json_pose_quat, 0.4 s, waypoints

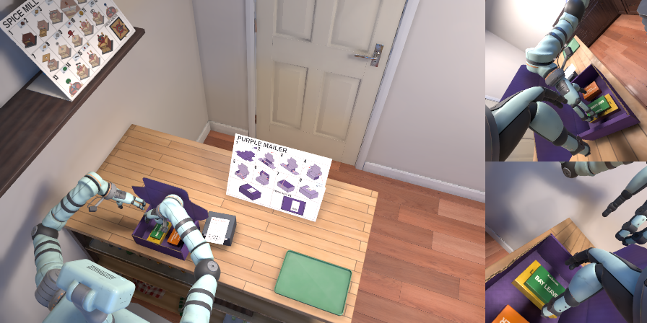R 474 188 977, 1 0 -100, -9 100 0, 76, tips 13 -5 105, 18 84 105, 4 84 106. L 452 267 1088, 14 2 -99, -42 91 -4, 76, tips 12 5 105, 18 -84 106, 4 -84 105. Base. Camera -77 -545 2446, 54 30 -79, 46 -89 -3
{"right": {"position": [0.474, 0.188, 0.977], "rotation": [0.003, -0.047, 0.999, -0.002], "gripper": 0.076, "thumb": [0.013, -0.005, 0.105], "index": [0.018, 0.084, 0.105], "middle": [0.004, 0.084, 0.106]}, "left": {"position": [0.452, 0.267, 1.088], "rotation": [0.069, -0.217, 0.974, -0.003], "gripper": 0.076, "thumb": [0.012, 0.005, 0.105], "index": [0.018, -0.084, 0.106], "middle": [0.004, -0.084, 0.105]}, "base": [0.000, 0.000, 0.000]}

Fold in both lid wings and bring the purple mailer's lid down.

{"right": {"position": [0.481, 0.066, 1.064], "rotation": [0.101, 0.111, 0.989, -0.008], "gripper": 0.077}, "left": {"position": [0.481, 0.268, 1.110], "rotation": [0.213, -0.092, 0.973, -0.010]}}
